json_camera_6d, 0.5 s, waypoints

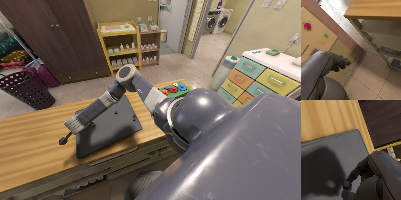R -375 154 651, 18 45 88, -79 -47 40, 5, tips 15 33 124, 16 60 125, 7 45 63, -10 43 56, -22 42 51. L -494 511 270, 0 67 74, 98 13 -12, 96, tips 15 12 123, 21 -106 124, 4 -106 125, -13 -107 122, -28 -104 102. Base. Head -50 48. Camera 1419, 0 -67 -74
{"right": {"position": [-0.375, 0.154, 0.651], "rotation": [-0.592, 0.760, -0.269, -0.786, -0.471, 0.400], "gripper": 0.005, "thumb": [0.015, 0.033, 0.124], "index": [0.016, 0.060, 0.125], "middle": [0.007, 0.045, 0.063], "ring": [-0.010, 0.043, 0.056], "little": [-0.022, 0.042, 0.051]}, "left": {"position": [-0.494, 0.511, 0.270], "rotation": [0.179, -0.727, 0.663, 0.984, 0.134, -0.119], "gripper": 0.096, "thumb": [0.015, 0.012, 0.123], "index": [0.021, -0.106, 0.124], "middle": [0.004, -0.106, 0.125], "ring": [-0.013, -0.107, 0.122], "little": [-0.028, -0.104, 0.102]}, "base": [0.000, 0.000, 0.000], "head": [-0.865, 0.835]}

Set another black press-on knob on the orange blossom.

{"right": {"position": [-0.374, 0.154, 0.653], "rotation": [-0.637, 0.542, -0.548, -0.770, -0.484, 0.417], "gripper": 0.000, "thumb": [0.016, 0.040, 0.122], "index": [0.018, 0.051, 0.122], "middle": [0.007, 0.045, 0.062], "ring": [-0.010, 0.043, 0.056], "little": [-0.022, 0.042, 0.050]}, "left": {"position": [-0.493, 0.510, 0.270], "rotation": [0.179, -0.726, 0.664, 0.984, 0.134, -0.119], "gripper": 0.096, "thumb": [0.015, 0.012, 0.123], "index": [0.021, -0.106, 0.124], "middle": [0.004, -0.106, 0.125], "ring": [-0.013, -0.107, 0.122], "little": [-0.028, -0.104, 0.102]}, "base": [0.000, 0.000, 0.000], "head": [-0.865, 0.835]}
